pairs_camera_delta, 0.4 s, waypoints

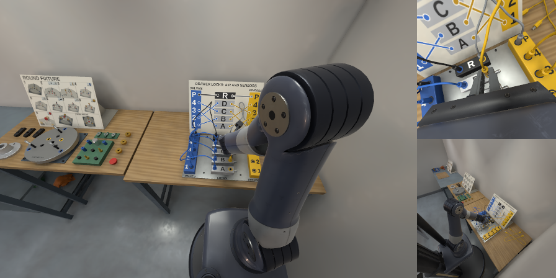R 113 9 737, 15 -4 99, 97 18 -15, 13. Base. Camera 662, 0 -63 -78

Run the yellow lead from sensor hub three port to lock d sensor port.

position x=+0 y=+1 z=+2 rotation rx=+0.0 ry=+0.0 rz=+0.0 grip=-13 | base forward=+0 left=+0 turn_left=+0.0
